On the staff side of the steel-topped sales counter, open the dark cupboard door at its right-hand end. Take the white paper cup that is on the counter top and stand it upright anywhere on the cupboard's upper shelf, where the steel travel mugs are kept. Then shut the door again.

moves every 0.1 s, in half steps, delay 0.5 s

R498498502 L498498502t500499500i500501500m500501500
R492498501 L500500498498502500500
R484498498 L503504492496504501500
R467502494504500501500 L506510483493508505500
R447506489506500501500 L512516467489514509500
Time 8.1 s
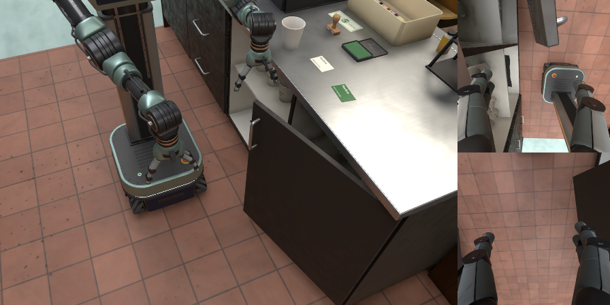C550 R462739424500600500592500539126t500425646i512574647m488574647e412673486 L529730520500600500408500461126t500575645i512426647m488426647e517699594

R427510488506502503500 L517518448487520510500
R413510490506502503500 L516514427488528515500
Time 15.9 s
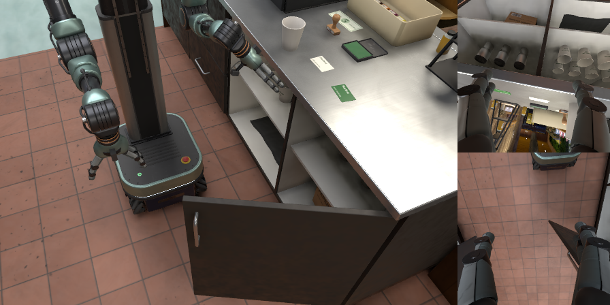C550 R423730421495600508592501538126t500425646i512574647m488574647e392677488 L540719522567574512467515593126t500574645i512427647m488427647e470699585

L509474600517506476500
L506476590515504478500
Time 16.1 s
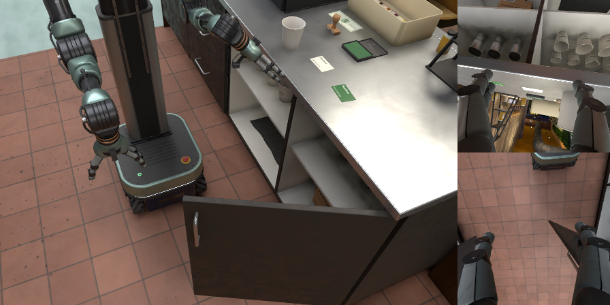C550 R423730421495600508592501538126t500425646i512574647m488574647e392677488 L542716533573567515470512595126t500574645i512427647m488427647e470698596

L504482563512502483500
L501488538508502489500
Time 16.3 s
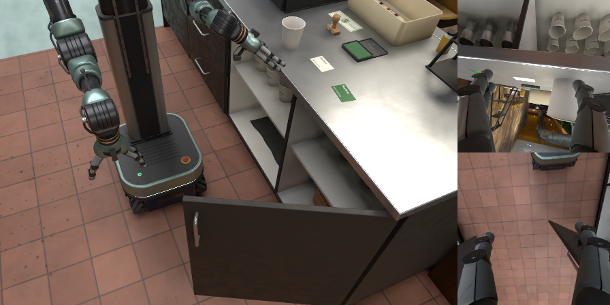C550 R423730421495600508592501538126t500425646i512574647m488574647e392677488 L544713545580558517473508596126t500574645i512427647m488427647e470695609

L500494516
L499496506502500498500
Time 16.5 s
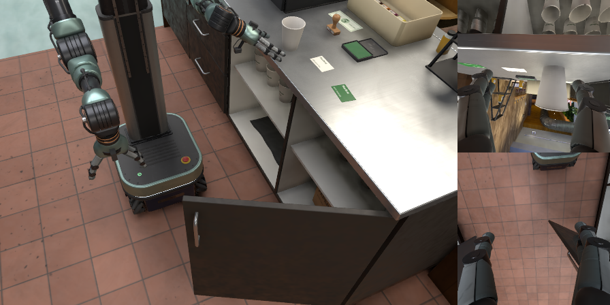C550 R423730421495600508592501538126t500425646i512574647m488574647e392677488 L545709559586548519477504597126t500574645i512427647m488427647e473690621

hold
L498500502
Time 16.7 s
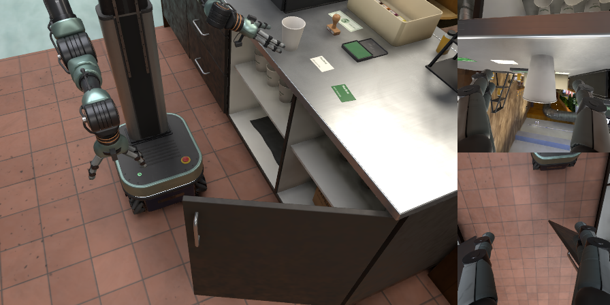C550 R423730421495600508592501538126t500425646i512574647m488574647e392677488 L546708564588543520478501597126t500574645i512427647m488427647e474685629

L500500502t500496500i500504500m500504500
L508500503t500488500i500512500m500512500
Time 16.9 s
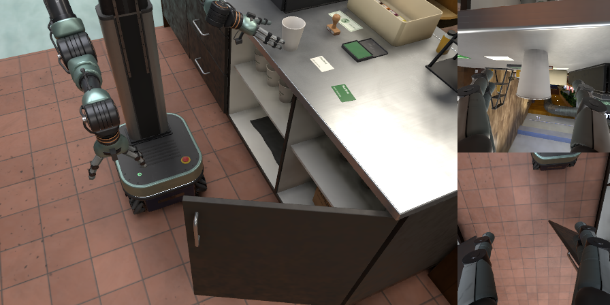C550 R423730421495600508592501538126t500425646i512574647m488574647e392677487 L546707566589541519479501598126t500574645i512427647m488427647e475683631

L520502505t500488500i500511500m500512500
L539504509t500490500i500511500m500511500
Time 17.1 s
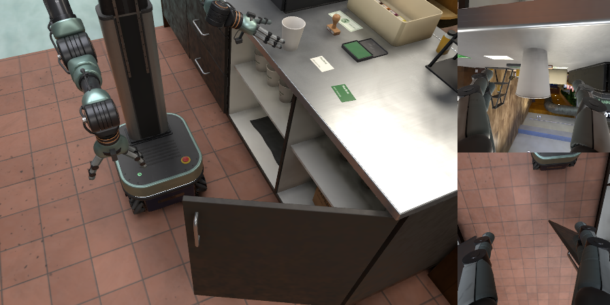C550 R423730421495600508592501538126t500425646i512574647m488574647e392677487 L546707566589541520478500598126t500574645i512427647m488427647e475683631

L555506513t500493500i500511500m500511500
L562508516t500495500i500511500m500511500
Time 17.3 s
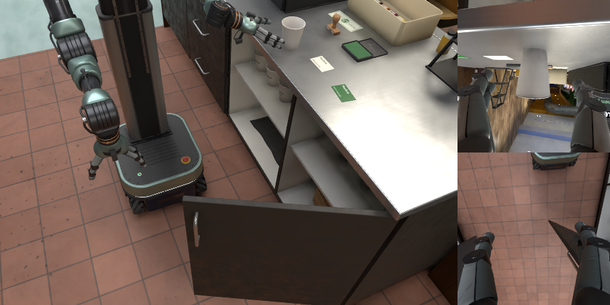C550 R423730421495600508592501538126t500425646i512574647m488574647e392677488 L546707566589541520478500598126t500573646i512428647m488428647e475683631

L558506516t500495500i500511500m500511500
L543504512t500494500i500511500m500511500
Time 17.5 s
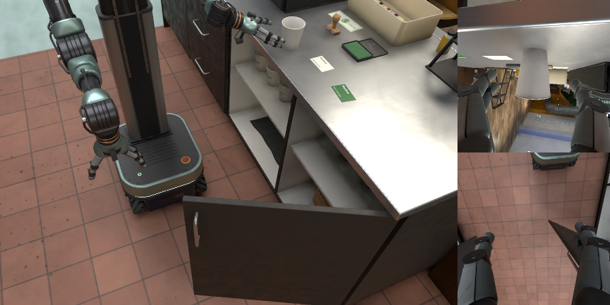C550 R423730421495600508592501538126t500425646i512574647m488574647e392677488 L548708566589541520478500598109t500564646i512437647m488438647e480682632

L525502507t500493500i500509500m500504500
L510498503t500492500i500504500m500505500
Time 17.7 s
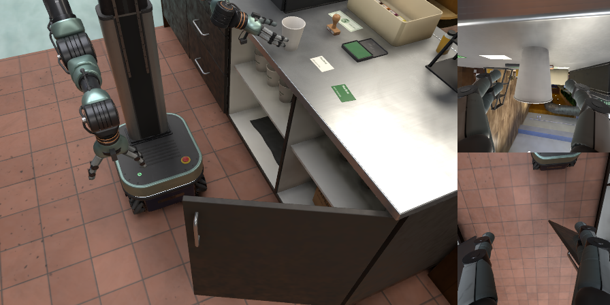C550 R423730421495600508592501538126t500425646i512574647m488574647e392677488 L554708567589541520479500598099t500559646i512443647m488443647e493677635

L502496502t500491500i500503500
Lt500499500i500503500
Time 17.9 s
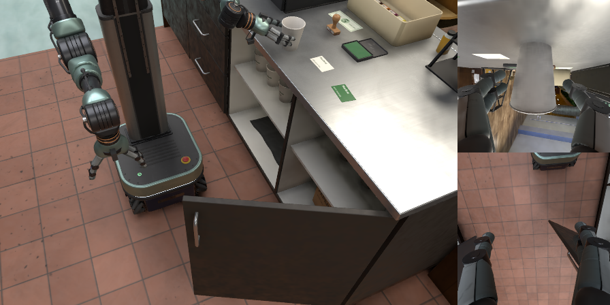C550 R423730421495600508592502538126t500425646i512574647m488574647e392677488 L562710569589541520479500598087t500555646i512451647m488452647e507670635

Lt500489499i500513498m500512499
Lt500497500i500501500m500501500
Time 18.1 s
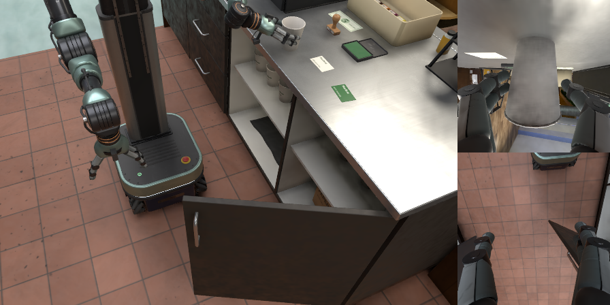C550 R423730421495600508592502538126t500425646i512574647m488574647e392677488 L564710570589541520478500598079t500552646i512456647m488455647e513666635

Lt500497500i500502500m500503500
Lt500486499i500510499m500510499
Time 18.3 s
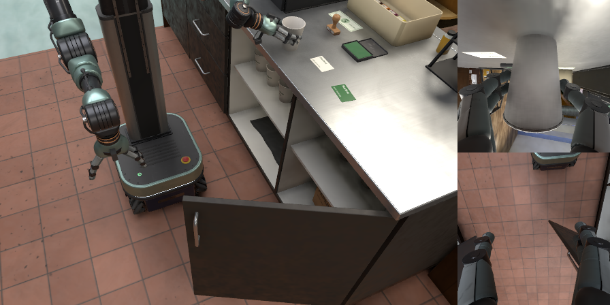C550 R423730421495600508592501538126t500425646i512574647m488574647e392677488 L564710570589541520478500598073t500547646i512457647m488457647e514665635

L496496499t500480497i500516497m500516497
L496488499t500486498i500512498m500512498
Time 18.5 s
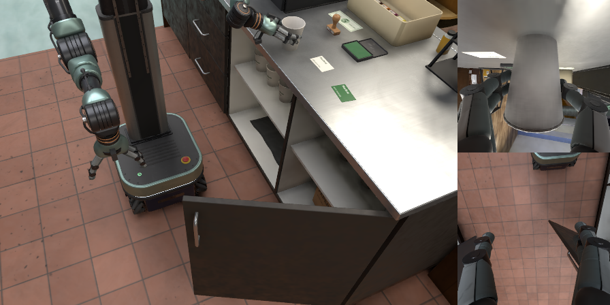C550 R423730421495600508592501538126t500425646i512574647m488574647e392677488 L564710570589541520478500598068t500546646i512461647m488460647e514665635

L495476495t500489499m500510499
L492466481500504500500t500493500i500507500m500507500
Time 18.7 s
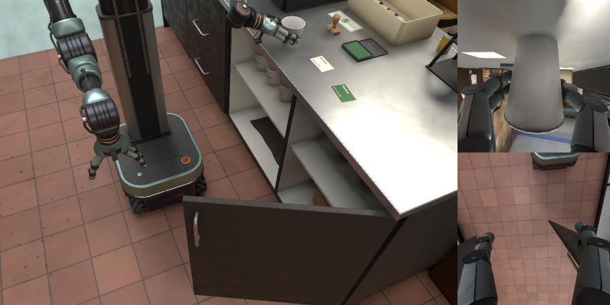C550 R423730421495600508592501538126t500425646i512574647m488574647e392677488 L564710570589541520478500598068t500545646i512460647m488459647e514665635

L489462464500508500500t500496500i500505500m500505500
L488470440500514500500t500497500i500503500m500503500
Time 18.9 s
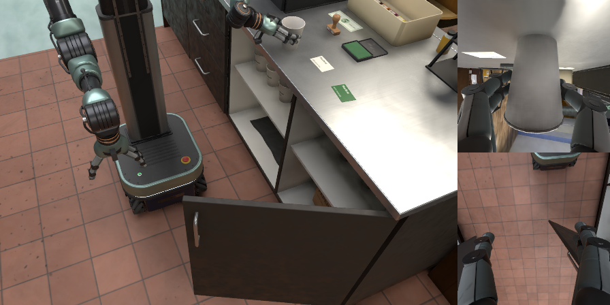C550 R423730421495600508592501538126t500425646i512574647m488574647e392677488 L564710570589541520478500598064t500543646i512462647m488461647e514665635

L487482418500518500500t500498500i500502500m500501500
L484492405500518498500t500499500i500501500
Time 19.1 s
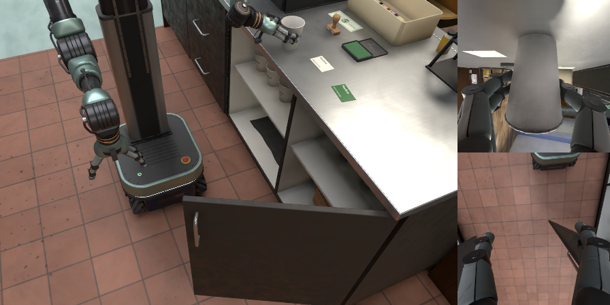C550 R423730421495600508592501538126t500425646i512574647m488574647e392677488 L564708569589541520478500598062t500542645i512463646m488463646e516664635

L483498403500518498500
L481504399500520500500t500500499i500501500m500501500
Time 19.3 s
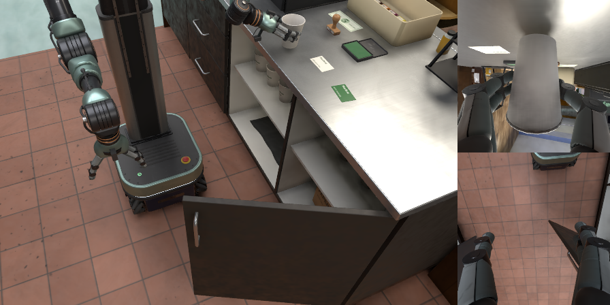C550 R423730421495600508592502538126t500425646i512574647m488574647e392677488 L563704565590541517481500598061t500542646i512464647m488463646e517665633

L479506400498520500500i500500499m500499500
L477508400498518500500
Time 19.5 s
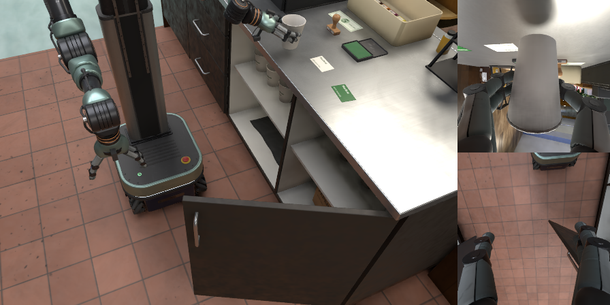C550 R423730421495600508592502538126t500425646i512574647m488574647e392677488 L562702554590541510489500599062t500542646i512464647m488463647e508675629

L475508402500516498500
L473510402500516498500t500500501i500500501
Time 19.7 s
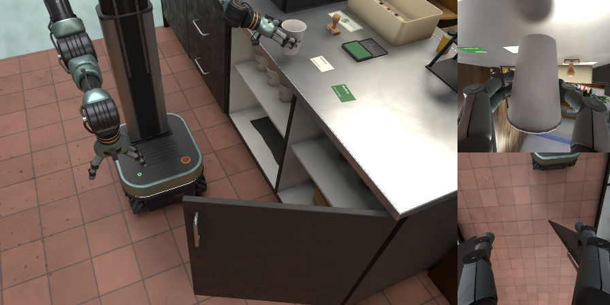C550 R423730421495600508592501538126t500425646i512574647m488574647e392677488 L561702546591541506494500600062t500543646i512464647m488463647e496686620

L472510405500516500500t500499501i500501501m500502500
L475512416498516500500
